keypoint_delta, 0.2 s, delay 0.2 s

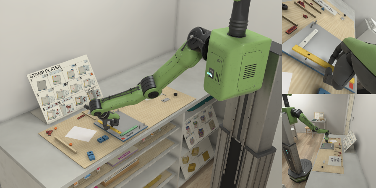R -147 1031 1457, -1 100 4, 67 -2 74, 3, tips 18 34 106, 19 59 108, 7 45 63, -10 42 56. Base. Camera 1067, 1 49 87, 100 -2 0

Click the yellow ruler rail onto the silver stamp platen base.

R501515502502500500496500494t500505498i501495498r500500500 B500500500
